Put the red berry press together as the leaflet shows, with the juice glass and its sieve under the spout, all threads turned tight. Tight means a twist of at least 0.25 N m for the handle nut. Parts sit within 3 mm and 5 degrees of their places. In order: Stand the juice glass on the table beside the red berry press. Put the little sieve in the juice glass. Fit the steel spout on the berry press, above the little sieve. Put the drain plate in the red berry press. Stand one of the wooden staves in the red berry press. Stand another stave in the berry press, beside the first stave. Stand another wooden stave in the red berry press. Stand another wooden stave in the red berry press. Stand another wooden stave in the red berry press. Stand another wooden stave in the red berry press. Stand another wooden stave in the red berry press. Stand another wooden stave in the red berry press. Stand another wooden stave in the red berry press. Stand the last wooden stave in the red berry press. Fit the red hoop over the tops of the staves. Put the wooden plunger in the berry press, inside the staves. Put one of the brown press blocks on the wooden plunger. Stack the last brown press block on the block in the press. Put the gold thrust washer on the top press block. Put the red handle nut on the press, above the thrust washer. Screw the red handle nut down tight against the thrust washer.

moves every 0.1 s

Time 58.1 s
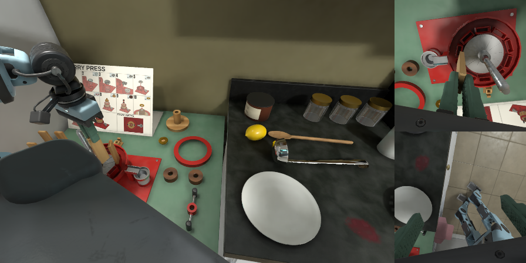C543 R597542251500600500528500404110e627523191 L427594343501600500411501547008e368527292 E533543

hold
hold
hold
L499511500
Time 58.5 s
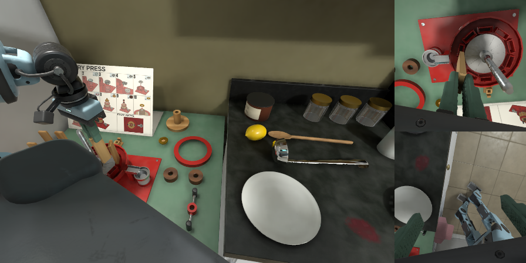C543 R597542251500600500528500404110e627523191 L427595343501600500411501546008e369528293 E533543

L499522500500499500500
L499528499
L499527499
L499523499
